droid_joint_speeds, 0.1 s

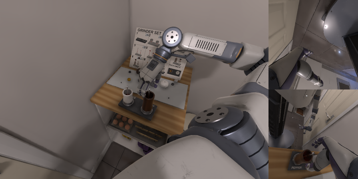R joints 34 91 -28 123 127 -77 -63, 345 -308 1045, 0 0 -100, -5 100 0, 69, tips 15 5 125, 24 89 125, 6 89 126, -10 39 64, -22 39 59. L joints 20 33 -83 80 58 -92 70, 117 216 583, -98 2 -21, -19 -46 87, 96, tips 15 12 123, 21 -106 124, 4 -106 125, -13 -107 122, -28 -104 102. Torso joints 702. Base. Head -37 47. Camera 114 -48 1413, 55 -41 -73, -60 -80 0

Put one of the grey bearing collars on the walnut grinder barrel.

[0.20, -0.16, 0.22, -0.08, 0.10, -0.35, 0.27, 0.29, 0.000, 0.000, 0.000, 0.000, 0.000, 0.000, 0.000, 0.000, 0.000, 0.000, 0.000, 0.000, 0.000, 0.000, 0.000, 0.00, 0.00, 0.00, 0.00, 0.00, 0.00, 0.00, 0.00, 0.000, 0.000, 0.000, 0.000, 0.000, 0.000, 0.000, 0.000, 0.000, 0.000, 0.000, 0.000, 0.000, 0.000, 0.000, 0.000, 0.000, 0.000, 0.00, 0.00, 0.00]
